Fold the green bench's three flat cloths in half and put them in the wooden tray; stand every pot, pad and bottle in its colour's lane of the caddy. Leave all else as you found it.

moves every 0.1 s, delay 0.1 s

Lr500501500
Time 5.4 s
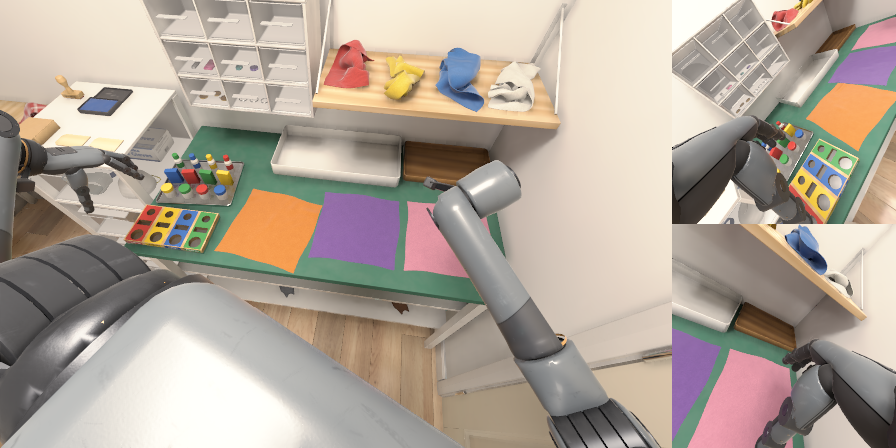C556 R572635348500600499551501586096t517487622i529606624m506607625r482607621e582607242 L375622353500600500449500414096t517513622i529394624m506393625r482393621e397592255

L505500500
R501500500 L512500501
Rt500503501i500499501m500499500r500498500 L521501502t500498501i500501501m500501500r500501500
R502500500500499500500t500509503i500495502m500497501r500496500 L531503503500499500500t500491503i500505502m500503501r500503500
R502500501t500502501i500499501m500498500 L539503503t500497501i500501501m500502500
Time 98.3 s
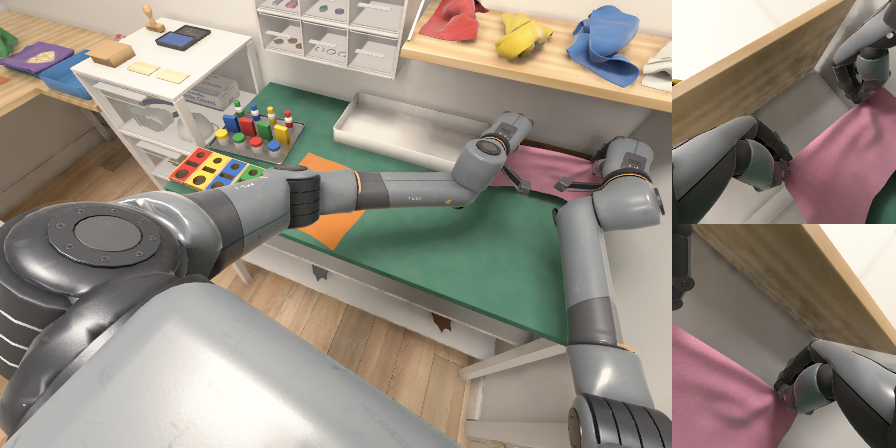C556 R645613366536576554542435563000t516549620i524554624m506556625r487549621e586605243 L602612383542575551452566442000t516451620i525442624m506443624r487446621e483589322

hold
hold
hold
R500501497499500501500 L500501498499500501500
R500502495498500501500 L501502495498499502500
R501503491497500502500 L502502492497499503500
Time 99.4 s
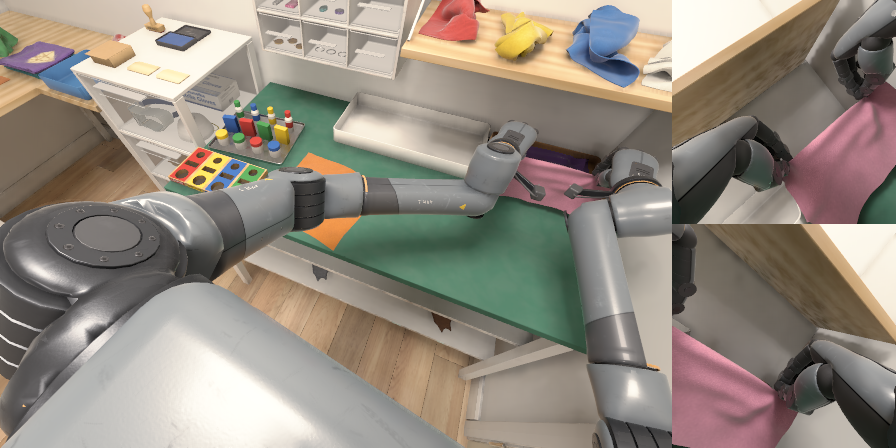C556 R645617357530584546546445570000t516550620i524554624m506556625r487549621e591606235 L602615375533584543449554433000t516450620i525442624m506443624r487446621e485589321

R496506487495500503500 L496506487496499503500
R496507487495499503500 L495507487496498503500
R495507487496499503500 L496507487496499503500
R495508487496499503500 L496507487496499503500
R495508487496499503500 L495507486496499503500
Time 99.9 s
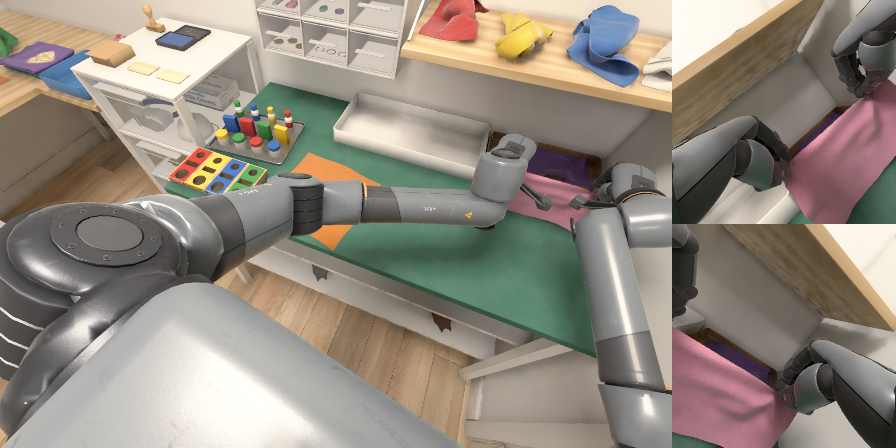C556 R642621350524589539548454575000t516550620i524554624m506556625r487549621e593607229 L600619368527589537448546428000t516450619i525442624m506443624r487446621e484592319

R495507487496500502500 L494507486496499503500e497502500
R495507487496500502500 L494507487496498503500
R494506487496499503500 L494506487496498503500m500511495
R494507486495499503500 L495506486496499503500
R495506487496499503500 L495506486496499503500
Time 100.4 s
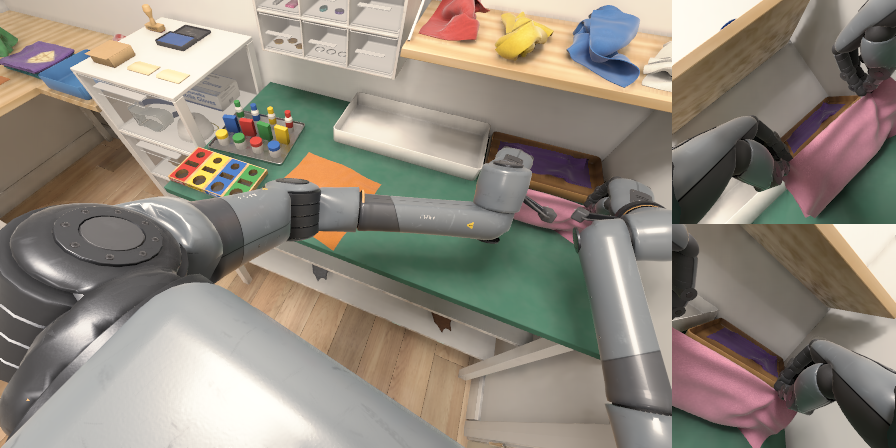C556 R639625342520593532549463579000t516550620i524554624m506556625r487549621e594608223 L596623360521593531448538423000t516450619i525442624m506443624r487446621e483594318

R495505488496499503500 L495505487496499503500
R495504489496499502500 L495505489497498503500
R496503492497499501500 L496503492498499502500
R498503494498500501500 L497502495498499501500
R499501497 L498501498
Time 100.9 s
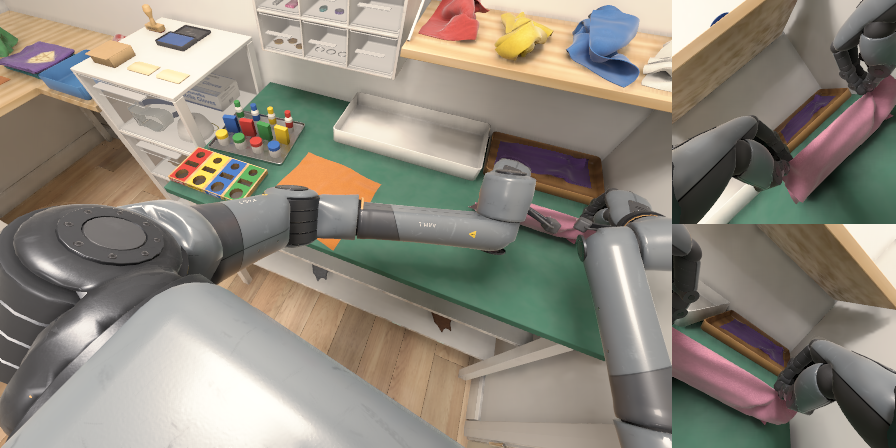C556 R637627337516595527549469582000t516550620i524554624m506556625r487549621e594609220 L594626355517595526448531420000t516450619i525442624m506443624r487446621e482595317

hold
L500500500
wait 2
L501500501
R501500501 L502500503
R502500503 L502499505
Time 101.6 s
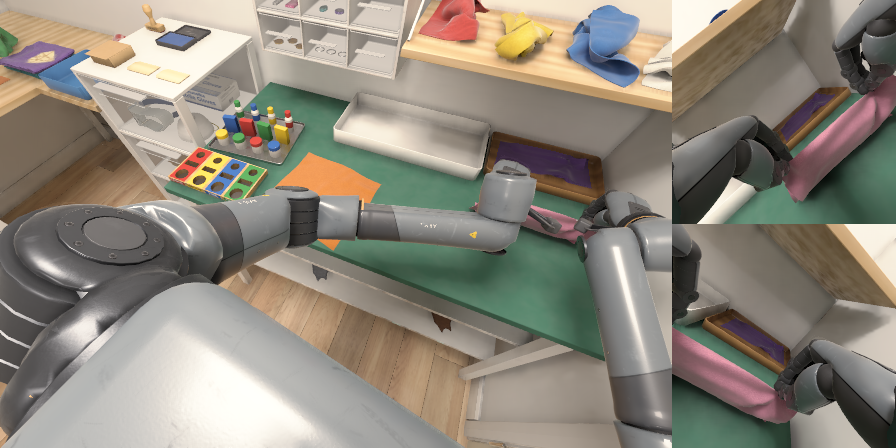C556 R637627337516595526549469581000t516550620i524554624m506556625r487549621e594608220 L595626355517595526448531420000t516450619i525442624m506443624r487446621e483595317

R502500504 L503499507
R502500504 L504499508
R502499504 L505499508
R502499504 L505499509
R502500504 L505500509
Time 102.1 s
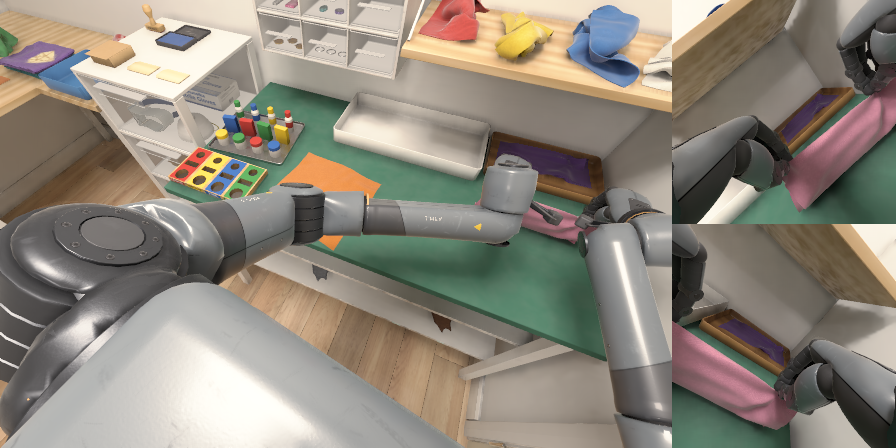C556 R638627339516595526549469582000t516550620i524554624m506556625r487549621e595608222 L597625360517595526448531420000t516450619i525442624m506443624r487446621e485593317

R502500504 L504500508
R502500503 L503499507
R501500502 L503499505
R501499502 L502500504e502495503
hold
